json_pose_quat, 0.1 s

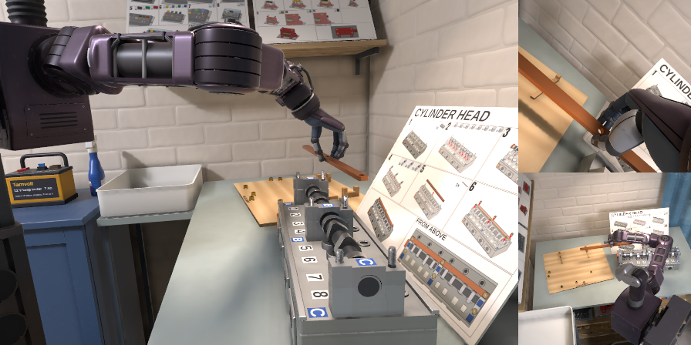R 480 -427 162, 5 3 -100, 76 -64 2, 13, tips 13 25 104, 18 51 106, 3 51 106, -10 50 102, -23 46 91. Base. Camera -203 -811 294, 74 64 -21, 65 -76 -5
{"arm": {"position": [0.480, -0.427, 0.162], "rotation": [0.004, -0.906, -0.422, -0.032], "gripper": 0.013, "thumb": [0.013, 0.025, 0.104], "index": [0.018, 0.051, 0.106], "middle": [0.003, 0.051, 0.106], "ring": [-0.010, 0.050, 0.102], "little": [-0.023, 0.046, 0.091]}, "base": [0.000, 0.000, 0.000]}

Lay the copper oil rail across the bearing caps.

{"arm": {"position": [0.435, -0.458, 0.178], "rotation": [0.004, -0.910, -0.414, -0.032], "gripper": 0.000, "thumb": [0.012, 0.043, 0.098], "index": [0.017, 0.040, 0.101], "middle": [0.004, 0.045, 0.103], "ring": [-0.010, 0.048, 0.101]}}
